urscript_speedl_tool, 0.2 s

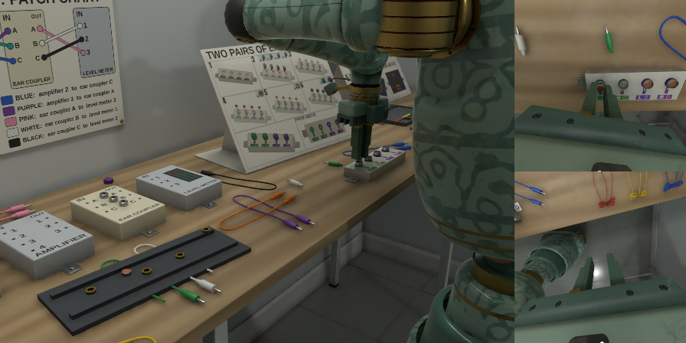R 605 212 1282, -2 100 0, 62 1 78, 25. L 226 353 1059, -1 100 0, 80 1 59, 13. Base. Camera 405, 0 35 94, 100 0 0

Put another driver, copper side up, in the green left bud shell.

speedl(in_tool([0.000, 0.000, 0.000, 0.00, 0.00, 0.00]), a=5) # right
rq_move(198) # right
speedl(in_tool([-0.001, 0.000, 0.013, 0.00, 0.00, 0.00]), a=5) # left
rq_move(227) # left
set_base([0.000, 0.000, 0.00])
